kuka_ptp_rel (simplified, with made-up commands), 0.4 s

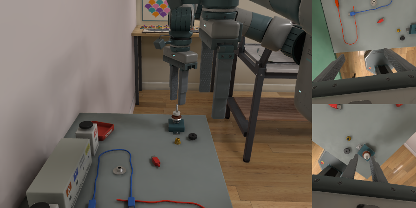R joints 108 30 -97 113 -76 86 -127, 528 -99 119, 1 0 -100, 47 -88 0, 38. L joints 118 46 -89 113 -63 101 -109, 495 223 254, 0 0 -100, 0 -100 0, 128. Torso joints 565. Camera 631 774 483, -3 -91 -40, -100 3 1

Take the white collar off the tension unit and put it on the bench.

R: PTP_REL {A1 -2.77, A2 0.87, A3 -1.29, A4 1.43, A5 -3.44, A6 -1.68, A7 0.57}
L: PTP_REL {A1 0.03, A2 -0.05, A3 0.01, A4 0.04, A5 0.02, A6 0.00, A7 0.09}
